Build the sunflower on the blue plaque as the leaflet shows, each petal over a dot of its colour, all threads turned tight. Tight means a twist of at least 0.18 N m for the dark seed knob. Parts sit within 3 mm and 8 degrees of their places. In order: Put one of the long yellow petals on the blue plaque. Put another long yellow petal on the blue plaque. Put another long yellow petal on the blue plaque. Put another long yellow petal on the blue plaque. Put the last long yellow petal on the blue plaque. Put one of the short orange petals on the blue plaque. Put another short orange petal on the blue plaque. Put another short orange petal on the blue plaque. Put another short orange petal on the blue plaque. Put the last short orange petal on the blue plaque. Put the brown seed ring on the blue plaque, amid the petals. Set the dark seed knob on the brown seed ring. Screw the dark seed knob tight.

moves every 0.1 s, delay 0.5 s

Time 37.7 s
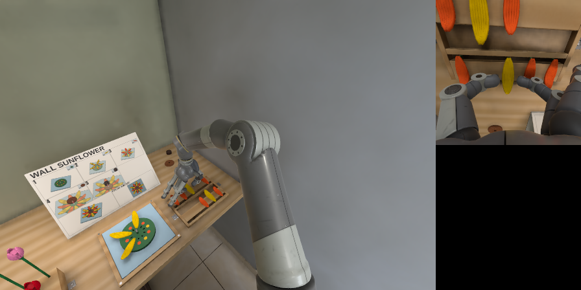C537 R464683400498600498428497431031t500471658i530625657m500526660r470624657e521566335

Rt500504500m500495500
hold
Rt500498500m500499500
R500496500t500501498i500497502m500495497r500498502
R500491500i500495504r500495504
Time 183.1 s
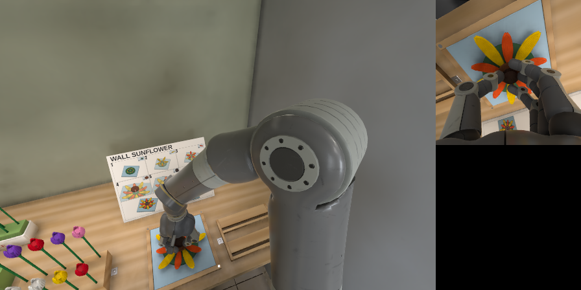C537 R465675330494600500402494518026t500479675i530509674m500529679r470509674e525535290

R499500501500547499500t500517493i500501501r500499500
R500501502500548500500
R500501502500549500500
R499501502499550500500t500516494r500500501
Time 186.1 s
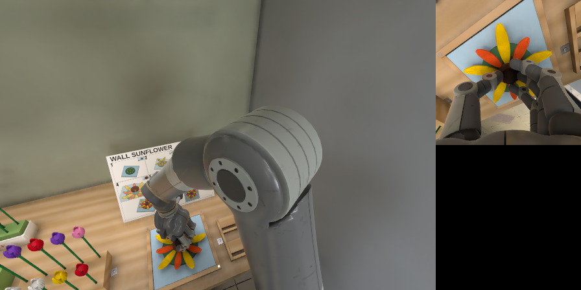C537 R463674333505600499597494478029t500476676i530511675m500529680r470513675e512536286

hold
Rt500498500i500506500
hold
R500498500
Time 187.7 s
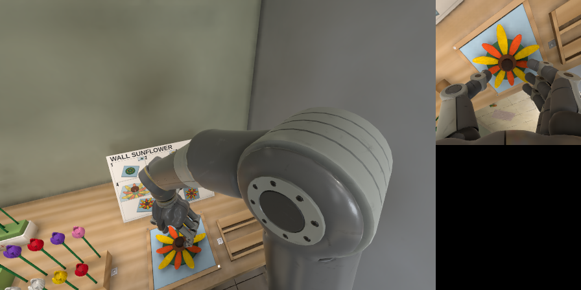C537 R465657331503600499598497478070t500452676i530545678m500546678r470545678e522532276

hold
hold
hold
hold
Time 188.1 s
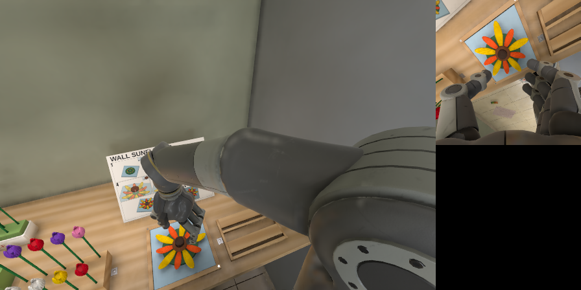C537 R469643327499600500598501478070t500452676i530545678m500546678r470545678e532530264

hold
hold
hold
hold
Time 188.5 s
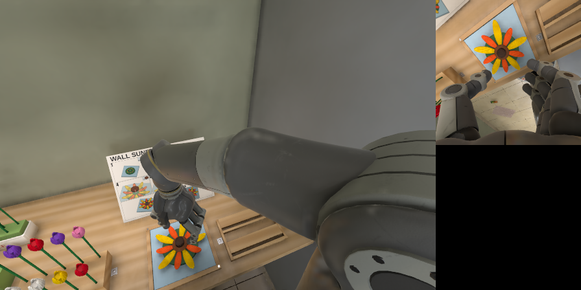C537 R470642326500600500598500478070t500452676i530545678m500546678r470545678e533530263

hold
hold
hold
hold
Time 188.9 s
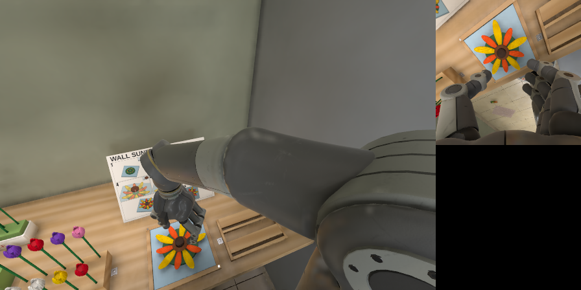C537 R470642326500600500598500478070t500452676i530545678m500546678r470545678e533530264

hold
hold
hold
hold
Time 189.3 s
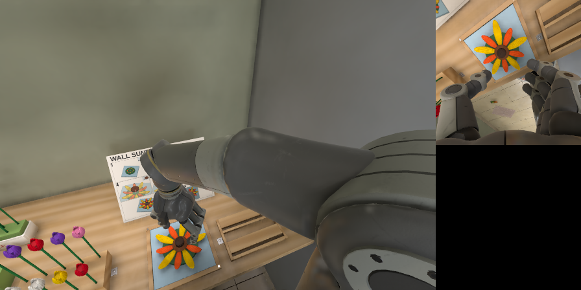C537 R470642326500600500598500478070t500452676i530545678m500546678r470545678e533530264

done
